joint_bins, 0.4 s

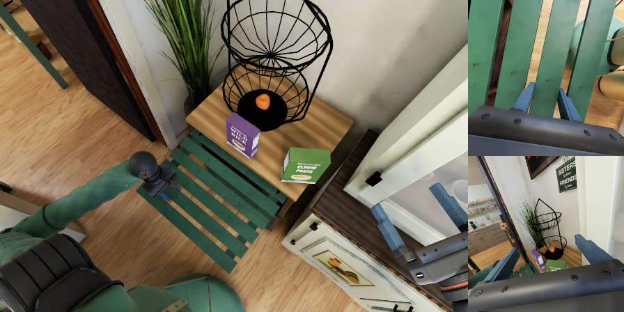R joints 35 25 6 142 -103 78 5, 574 -174 1256, 53 84 -7, 84 -53 -2, 110. L joints -27 41 11 141 -123 97 -62, 380 355 726, 7 -28 -96, -100 0 -7, 44. Torso joints 625. Camera 278 -24 1731, 33 27 -91, 63 -78 0

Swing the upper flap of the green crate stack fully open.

128 128 129 128 129 128 128 255 156 170 114 126 189 146 177 80 127
